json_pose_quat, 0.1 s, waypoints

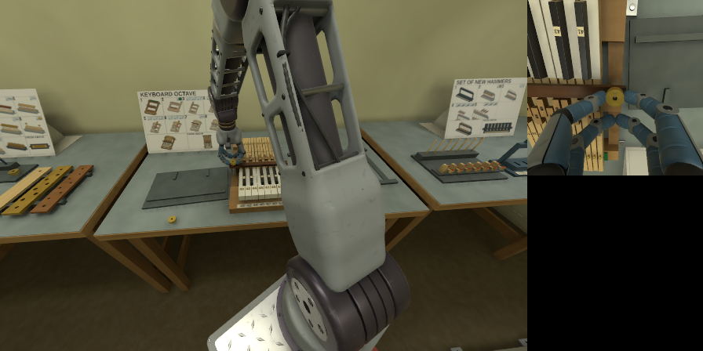R 842 -91 100, 5 -3 -100, 46 89 -1, 21, tips 18 -18 147, 18 19 146, -18 7 143, -18 -8 143. Base. Head -35 43. Camera 289 142 542, 60 -42 -68, -58 -82 0
{"arm": {"position": [0.842, -0.091, 0.100], "rotation": [0.029, 0.236, 0.971, -0.010], "gripper": 0.021, "thumb": [0.018, -0.018, 0.147], "index": [0.018, 0.019, 0.146], "middle": [-0.018, 0.007, 0.143], "ring": [-0.018, -0.008, 0.143]}, "base": [0.000, 0.000, 0.000], "head": [-0.614, 0.742]}

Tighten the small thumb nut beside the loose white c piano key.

{"arm": {"position": [0.829, -0.099, 0.100], "rotation": [0.024, 0.657, 0.753, -0.024], "gripper": 0.006, "thumb": [0.019, -0.010, 0.144], "index": [0.018, 0.012, 0.144], "middle": [-0.018, 0.009, 0.144], "ring": [-0.018, -0.010, 0.144]}, "head": [-0.610, 0.744]}
